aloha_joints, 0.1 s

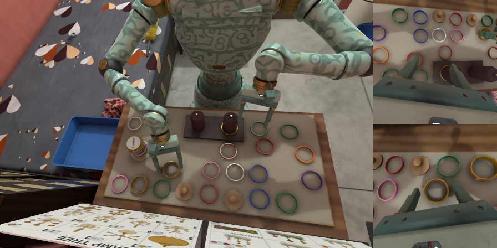R joints 72 39 -76 94 57 -65 -116, 642 -159 45, 60 19 -77, 30 -96 -1, 78. L joints 82 44 -74 133 85 -109 -74, 482 131 157, 52 -13 -85, -22 -97 1, 78. Torso joints 244. Base. Camera 829 23 785, -45 -17 -88, -13 98 -12
[1.428, 0.768, -1.300, 2.323, 1.479, -1.909, -1.298, 0.71, 1.253, 0.673, -1.325, 1.647, 1.002, -1.142, -2.032, 0.71, 0.244, 0.000, 0.000, 0.000]

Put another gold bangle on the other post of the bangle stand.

[1.336, 0.860, -1.271, 2.234, 1.425, -1.758, -1.536, 0.71, 1.254, 0.671, -1.325, 1.645, 1.003, -1.144, -2.031, 0.71, 0.244, 0.000, 0.000, 0.000]
